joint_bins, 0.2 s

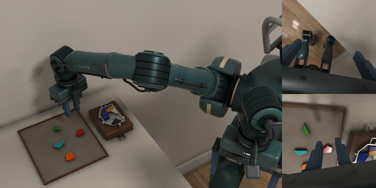R joints 130 17 99 92 50 71 7, 246 -625 70, -1 0 -100, -96 27 1, 26. L joints 140 -4 -109 58 143 -100 59, 412 -59 275, 0 0 -100, 0 -100 0, 110. Torso joints 247. Base. Camera 956 -29 984, -66 -32 -68, -45 89 0

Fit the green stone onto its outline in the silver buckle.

118 142 136 96 130 134 138 60 128 128 128 128 128 128 128 255 128 128 128 128
